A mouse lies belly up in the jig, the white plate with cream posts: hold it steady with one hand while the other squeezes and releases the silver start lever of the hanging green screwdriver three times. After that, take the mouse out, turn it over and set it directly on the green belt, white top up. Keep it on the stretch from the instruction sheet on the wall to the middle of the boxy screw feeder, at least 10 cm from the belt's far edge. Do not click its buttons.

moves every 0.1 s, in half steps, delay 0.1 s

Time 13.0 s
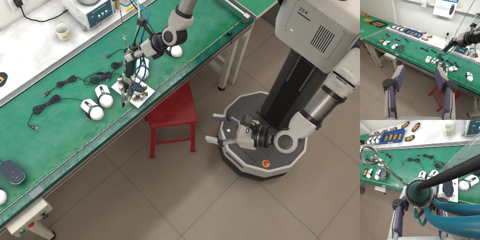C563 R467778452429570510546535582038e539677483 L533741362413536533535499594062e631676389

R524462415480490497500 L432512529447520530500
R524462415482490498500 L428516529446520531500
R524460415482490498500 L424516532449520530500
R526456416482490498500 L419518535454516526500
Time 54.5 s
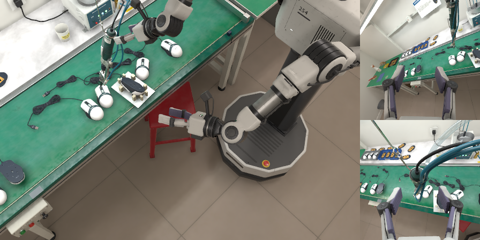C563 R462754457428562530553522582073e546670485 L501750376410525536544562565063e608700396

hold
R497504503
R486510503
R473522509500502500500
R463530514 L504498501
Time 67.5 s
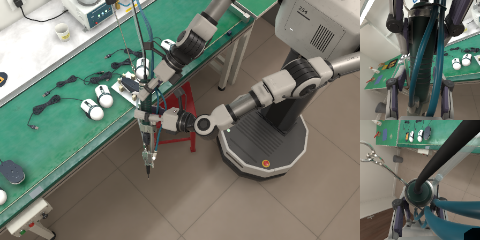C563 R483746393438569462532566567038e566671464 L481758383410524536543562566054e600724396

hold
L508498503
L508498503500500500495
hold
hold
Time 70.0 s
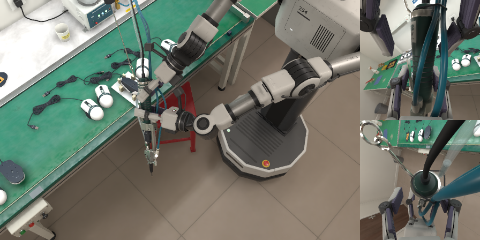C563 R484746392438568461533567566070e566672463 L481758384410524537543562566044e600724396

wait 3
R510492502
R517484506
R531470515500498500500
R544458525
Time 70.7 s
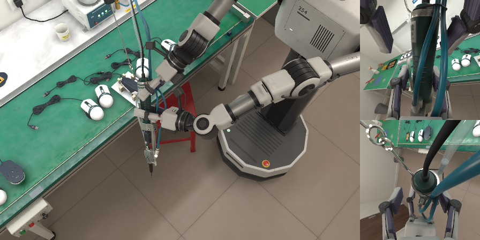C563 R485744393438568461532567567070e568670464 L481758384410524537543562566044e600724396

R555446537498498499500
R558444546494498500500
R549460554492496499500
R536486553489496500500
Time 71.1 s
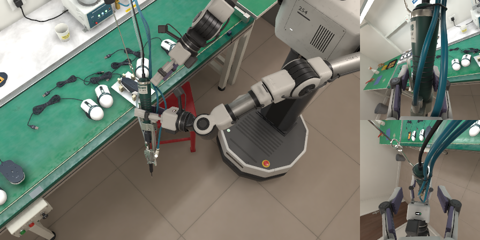C563 R496734401439567458531570565070e579661471 L481758384410524537543562566044e600724396

R522502538487492502500
R518508519485488501500
R521508512482486502500
R527510514478484503500
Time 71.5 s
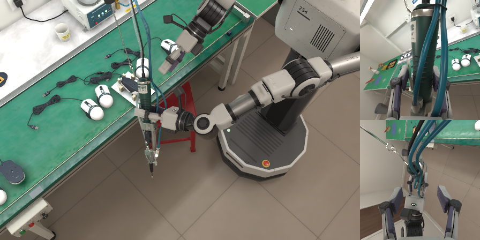C563 R500734408442562447526576559070e582656480 L481758384410524537543562566044e600724396

R533518525473476499500
R539534538473468492500
R531556550485466482500
R516576557503472474503
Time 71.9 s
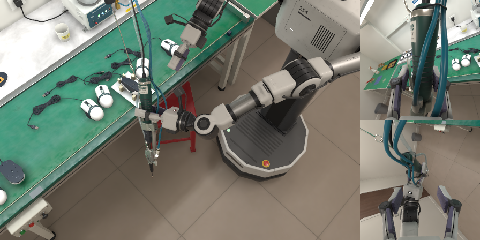C563 R506739415455551427519585549070e573654491 L481758384410524537543562566044e600724396

R497586556520482473500
R485584552532494477505
R478580549537506486500
R476578549538516490500
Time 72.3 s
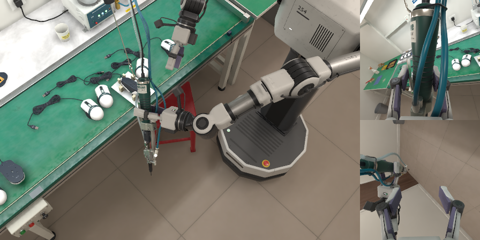C563 R504757427473568432527573562076e552659505 L480758385410524537543562566044e600724396

R475572546538520495503
R473570545538522495505
R469576550537524497500
R466584553539526499503
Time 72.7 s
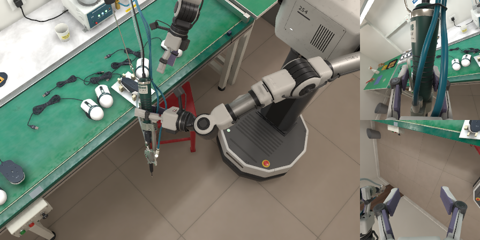C563 R498772436470584456540553574081e546664501 L481758384410524537543562566044e600724396

R463588555538526501500
R464590553535522504503
R466592552528518506500
R469592550521516508500
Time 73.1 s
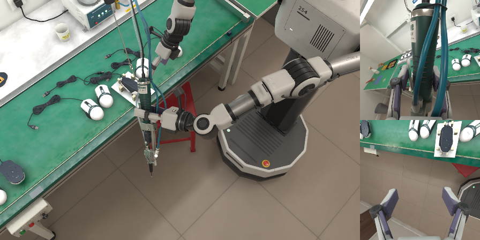C563 R489791448465592483552535578087e537674492 L481758384410524537543562566044e600724396

R470594547514514507500
R473594545509510510505
R474596544507508511500
R474596542502506511500
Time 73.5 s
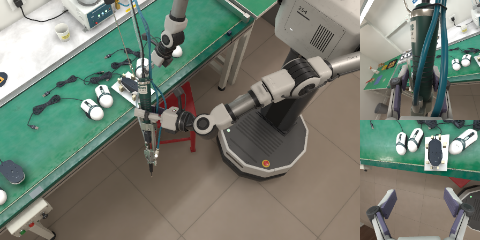C563 R482812458459591494557530576092e526688489 L481758384410524537543562566044e600724396

R475598540498504512500
R475596540496502511500
R475596540493502512500
R477598540491502514500
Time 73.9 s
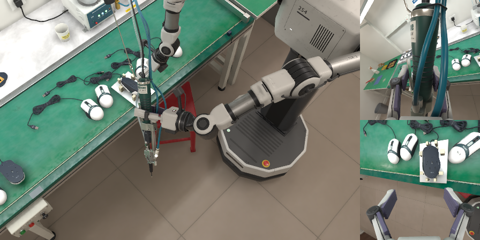C563 R476832467453588494557535574092e516707489 L481758384410524537543562566044e600724396

R479598539488502515500
R480592537488500515500
R485574531490498511500
R490552522490498509500
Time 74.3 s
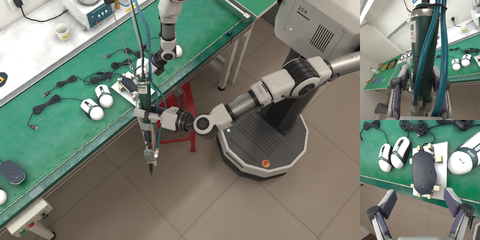C563 R470853475445583488554546571092e510727492 L481758384410524537543562566044e600724396

R494526511
R501510504
R503498499
hold
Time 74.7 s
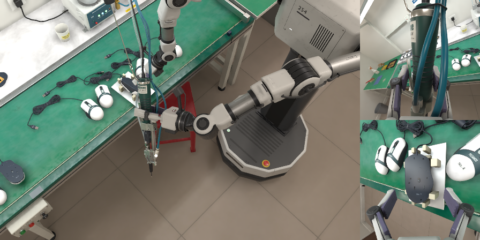C563 R469859478443581485552550570092e509736493 L481758384410524537543562566044e600724396

hold
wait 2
R501496498
hold
hold
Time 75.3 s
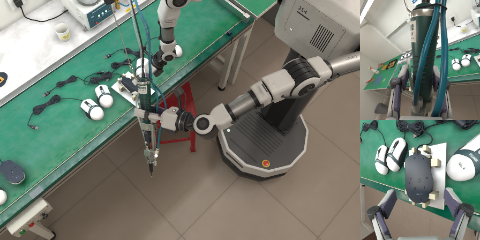C563 R469858477443581485552550570092e509736493 L481758384410524537543562566044e600724396

hold
R499504497
R492512497
R483526494
R477534492502500501500
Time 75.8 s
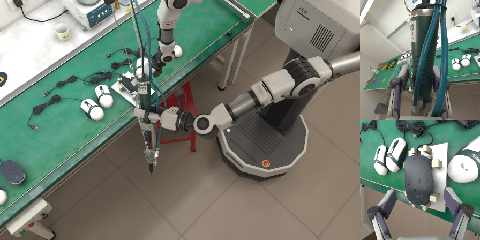C563 R467861477443581485552550570092e509738493 L481758384410524537543562566044e600724396

R475538493
R477534492
R483524494
R491514497
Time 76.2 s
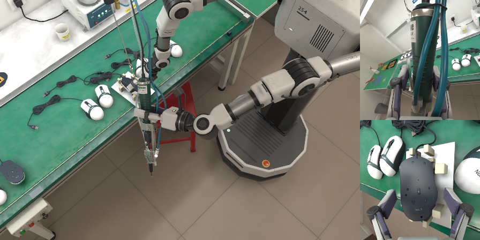C563 R461869475443581485552549570092e510747489 L481758384410524537543562566044e600724396

hold
R501500498499500502473
hold
hold
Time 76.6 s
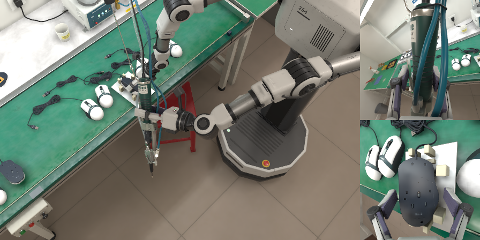C563 R460870475443581486552549570084e510750489 L481758384410524537543562566044e600724396

R503500499500500500500
hold
hold
R502504501499500502492 L508496495500500500490
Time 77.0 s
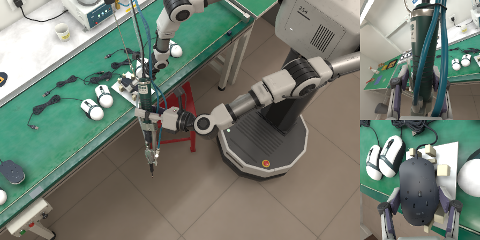C563 R460870475443581485552549570073e510749489 L481758384410524537543562566044e600724396

hold
L508496495500500500490
R502504501500500500500 L510498495500500500490
L510498495500500500490
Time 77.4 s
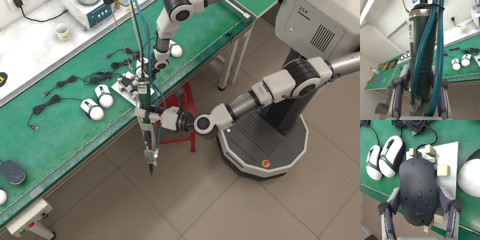C563 R460870475443581485552549570072e510749489 L481758384410524537543562565039e600724396

L508498495500500500490
hold
L509496493
hold
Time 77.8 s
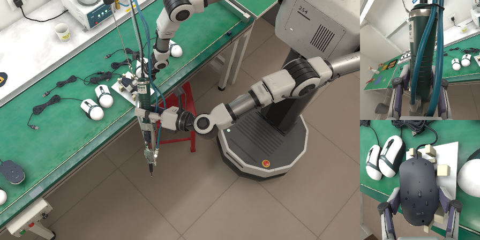C563 R460870475443581485552549570072e510749489 L481758384410524537543562565039e600724396

hold
hold
L508498495500500500508
hold
hold
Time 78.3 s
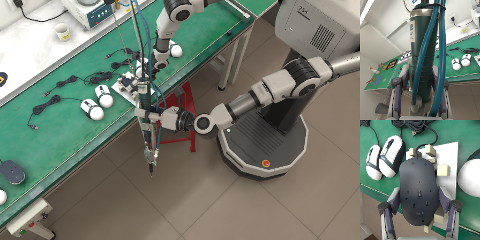C563 R460870475443581485552549570072e510749489 L481758384410524537543562565042e600724396

L511498493
hold
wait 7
L509498493504500499500
L508498495507498498500
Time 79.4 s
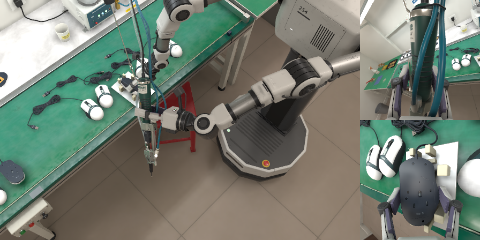C563 R460870475443581485552549570072e510749489 L481758384410524537543562565041e600724396

L508498495510496495500
L510496495513496494500
L511496493512498496500
L509496493510498497500
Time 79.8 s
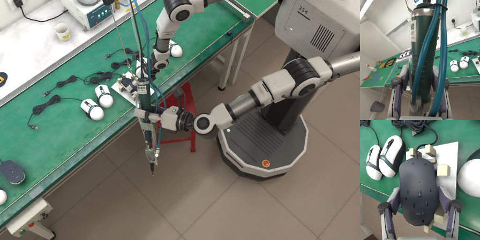C563 R460870475443581485552549570072e510749489 L481758384410524537544557570042e600724396

L509496493507498498500
hold
hold
hold
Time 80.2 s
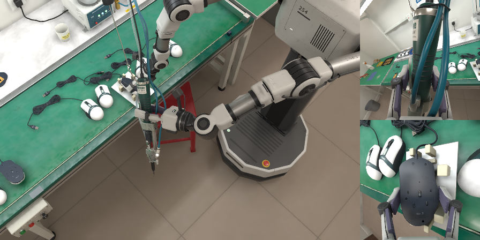C563 R460870475443581485552549570072e510749489 L481758384410524537544553573042e600724396

hold
L508496495505498498500
L508496495510498495500
L508496495512498496500
L511498493512496496500
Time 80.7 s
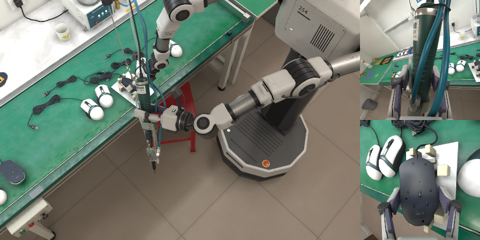C563 R460870475443581485552549570072e510749489 L481758384410524537544549575042e600724396

hold
hold
hold
hold
L507496492504500499508
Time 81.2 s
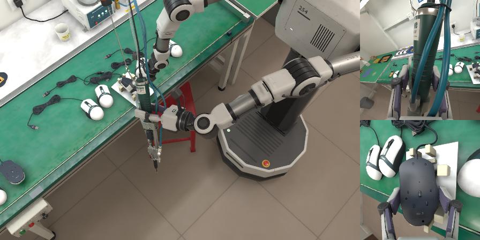C563 R460870475443581485552549570072e510749489 L481758385410524537544546577042e600724396

hold
hold
hold
hold
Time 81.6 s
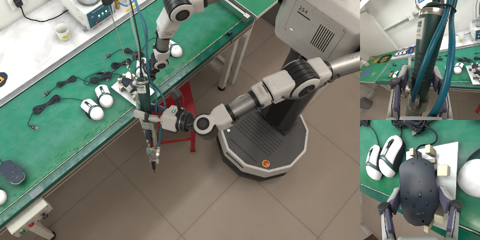C563 R460870475443581485552549570072e510749489 L481758384410524537544545577045e600725396

hold
L511498493500498500490
hold
hold
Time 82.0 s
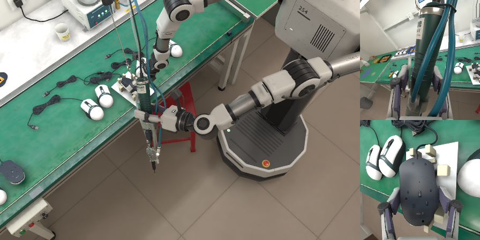C563 R460870475443581485552549570072e510749489 L481758384410524537544546577044e600724396

L508496495
hold
hold
hold
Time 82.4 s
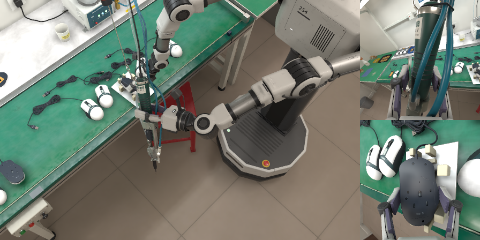C563 R460870475443581485552549570072e510749489 L481758384410524537544546577043e600724396

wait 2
L509496493499500502500
L509496493495502502500
L509496493490502505500
L508496495487504506500
L508498495485504507490
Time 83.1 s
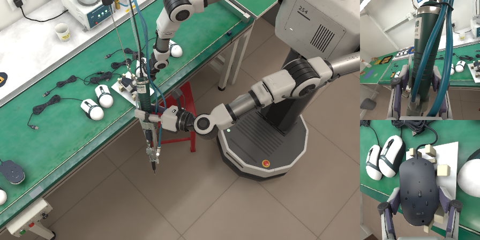C563 R460870475443581485552549570072e510749489 L481758384410524537544550575042e600724396

L508498495482504508500
L510496495485504505500
L510496495490502503490
L508498495495500502490
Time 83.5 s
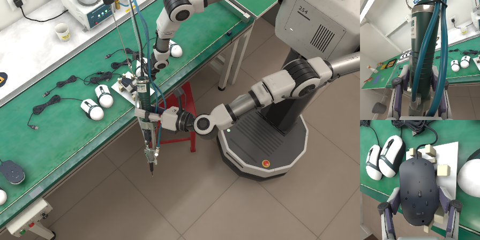C563 R460870475443581485552549570072e510749489 L481758384410524537544560567040e600724396

L508498495499500502490
L508498495500500500500
hold
hold
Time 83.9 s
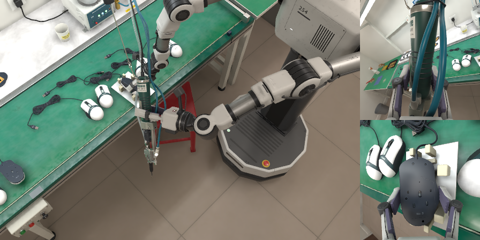C563 R460870475443581485552549570072e510749489 L481758384410523537543562566039e600724396

hold
L510498495500500500508
hold
hold
L508498495505498498500
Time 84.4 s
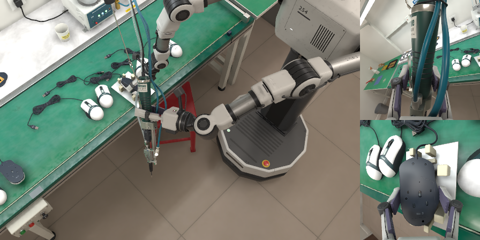C563 R460870475443581485552549570072e510749489 L481758384410523537543562566042e600724396

L508498495510498495500
L510496497515496495500
L510496495517496494500
L508496495515496495500
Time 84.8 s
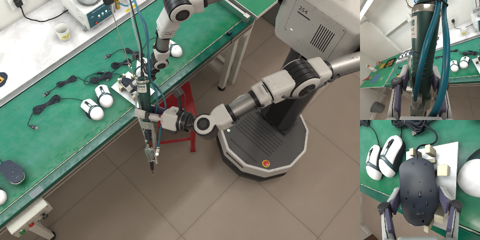C563 R460870475443581485552549570072e510749489 L481758384410524537544557570042e600724396

L508496495510498495500
hold
hold
L508496495502498501508
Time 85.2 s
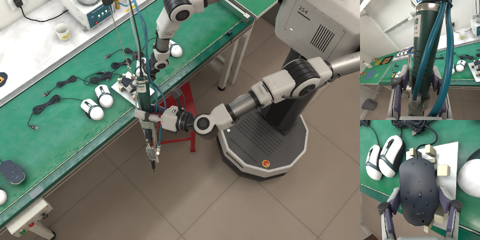C563 R460870475443581485552549570072e510749489 L481758384410524537544550574042e600724396

hold
hold
hold
hold
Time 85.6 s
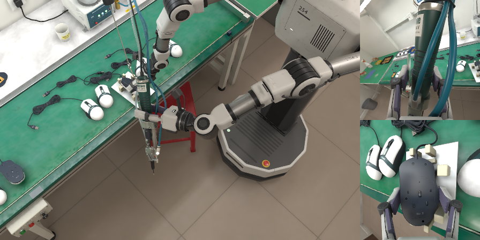C563 R460870475443581485552549570072e510749489 L481758384410524537544550575044e600724396

hold
R502504501499500502520
hold
hold
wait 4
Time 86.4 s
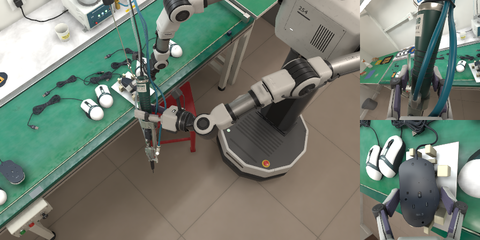C563 R460870475443581485552549570091e510750489 L481758384410524537544550575044e600724396

hold
R507492498
R511486500 L513494494
R518474502
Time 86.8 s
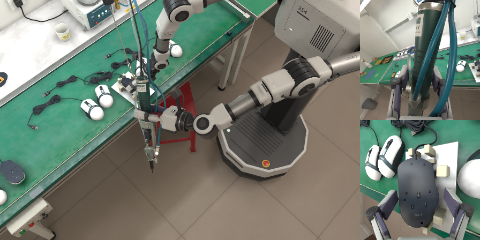C563 R460870475443581485551549570092e510750489 L481758384410524537544550575044e600724396

R531458507
R543438505
R549418494499500497500
R552404479498496495500
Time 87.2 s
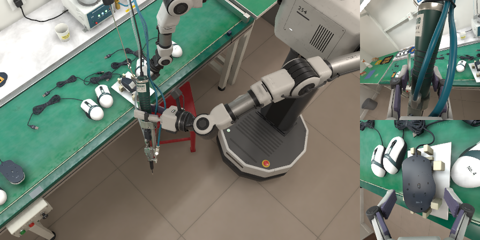C563 R466863476443581485551550570093e509741491 L481758384410524537544550575044e600723396

R549400465498494495500
R544400454498494495500
R543400447496494494500
R541400445496492494497
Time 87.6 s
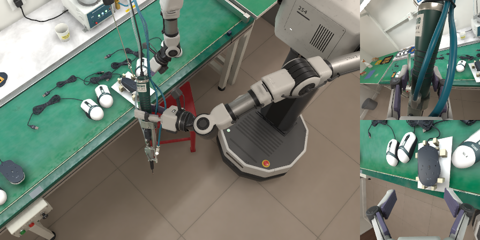C563 R476843470446582482551549571093e510720494 L481758384410524537544550575044e600724396

R541400445495492496500
R541400445493492495494
R539400444494490494500
R539400444496490494500
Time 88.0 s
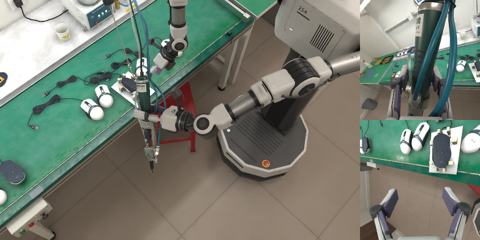C563 R484822459450583476549550571086e517701493 L481758384410524537544550575044e600724396

R540398442495490496500
R539400444495490496496
R539400444495490496500
R539398446494490498500
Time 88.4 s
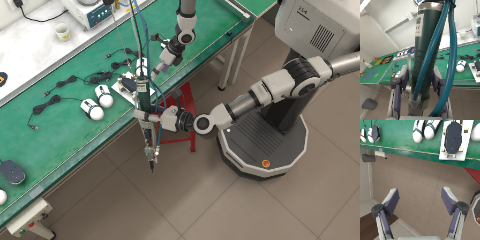C563 R491802448454584470545551573082e530683490 L481758384410524537544550575044e600724396

R539398446494490498500
R539396446494490498495
R539398446494490498500
R537396445494490498500
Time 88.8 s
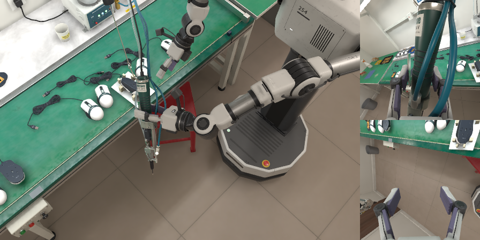C563 R499781438458583464541553574077e548668488 L481758384410524537544550575044e600724396

R535396445494492500500
R533396444496492501495
R529396443495492502500
R523396442495494502500
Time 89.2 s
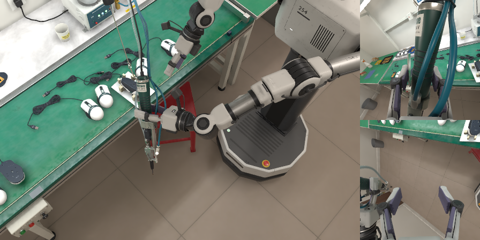C563 R505760427460582459537555575072e567658486 L481758384410524537544550575044e600724396

R514396439494496504500
R497402437497498509500
R471414438499504515500
R450436444500508517500
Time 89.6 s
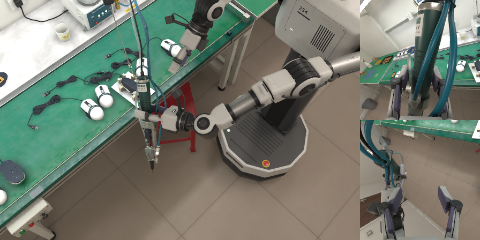C563 R507740415458579456533559574072e581655484 L481758384410524536544550575044e600724396

R436464453501512520500
R440488465501512520500
R455498477501508515500
R475500487500506511500
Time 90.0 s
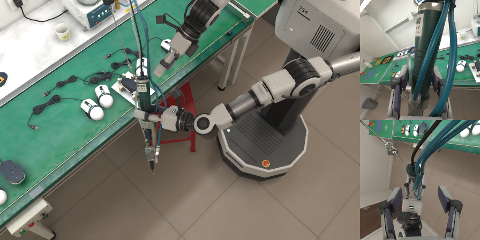C563 R495731405445574461531561573073e577659477 L481758384410524536544550575044e600724396

R493498495
hold
hold
hold
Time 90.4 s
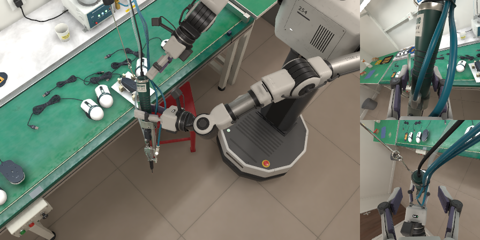C563 R491731404441572463530563572073e575660475 L481758384410524536544550575044e600724396

hold
hold
R505500498
hold
